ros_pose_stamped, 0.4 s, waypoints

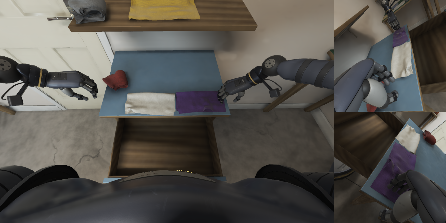R 468 -308 832, 0 -11 -99, 0 99 -11, 51, tips 15 14 125, 21 79 126, 4 80 125, -13 80 121, -28 82 109. L 416 316 943, 6 -17 -98, -34 92 -17, 20, tips 15 -30 124, 21 -64 126, 4 -65 126, -12 -65 122, -27 -67 109. Base. Head 0 62. Camera 115 0 1376, 47 0 -88, 0 -100 0
right_pose: {position: {x: 0.4677, y: -0.3079, z: 0.8322}, orientation: {x: 0.001, y: -0.998, z: 0.056, w: 0.002}}
right_gripper: {position: 0.0506}
right_thumb: {thumb_x: 0.0149, thumb_y: 0.0140, thumb_z: 0.1246}
right_index: {index_x: 0.0210, index_y: 0.0795, index_z: 0.1256}
right_middle: {middle_x: 0.0039, middle_y: 0.0798, middle_z: 0.1254}
right_ring: {ring_x: -0.0129, ring_y: 0.0797, ring_z: 0.1215}
right_little: {little_x: -0.0279, little_y: 0.0817, little_z: 0.1095}
left_pose: {position: {x: 0.4163, y: 0.3156, z: 0.9426}, orientation: {x: -0.175, y: 0.981, z: -0.087, w: 0.013}}
left_gripper: {position: 0.0201}
left_thumb: {thumb_x: 0.0152, thumb_y: -0.0295, thumb_z: 0.1239}
left_index: {index_x: 0.0209, index_y: -0.0644, index_z: 0.1255}
left_middle: {middle_x: 0.0041, middle_y: -0.0649, middle_z: 0.1256}
left_ring: {ring_x: -0.0122, ring_y: -0.0651, ring_z: 0.1219}
left_little: {little_x: -0.0272, little_y: -0.0666, little_z: 0.1090}
base: {forward: 0.0000, left: 0.0000, turn_left: 0.000}
head: {pan: -0.002, tilt: 1.080}

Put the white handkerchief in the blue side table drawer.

right_pose: {position: {x: 0.4717, y: -0.3061, z: 0.8136}, orientation: {x: 0.005, y: -0.985, z: -0.174, w: 0.002}}
right_gripper: {position: 0.0508}
right_thumb: {thumb_x: 0.0150, thumb_y: 0.0141, thumb_z: 0.1247}
right_middle: {middle_x: 0.0039, middle_y: 0.0797, middle_z: 0.1254}
right_ring: {ring_x: -0.0129, ring_y: 0.0799, ring_z: 0.1215}
right_little: {little_x: -0.0278, little_y: 0.0819, little_z: 0.1095}
left_pose: {position: {x: 0.4162, y: 0.3155, z: 0.9423}, orientation: {x: -0.175, y: 0.981, z: -0.087, w: 0.013}}
left_gripper: {position: 0.0203}
left_thumb: {thumb_x: 0.0153, thumb_y: -0.0295, thumb_z: 0.1240}
left_index: {index_x: 0.0210, index_y: -0.0645, index_z: 0.1252}
left_middle: {middle_x: 0.0041, middle_y: -0.0656, middle_z: 0.1258}
left_ring: {ring_x: -0.0122, ring_y: -0.0656, ring_z: 0.1219}
left_little: {little_x: -0.0276, little_y: -0.0668, little_z: 0.1090}
base: {forward: 0.0001, left: 0.0000, turn_left: 0.000}
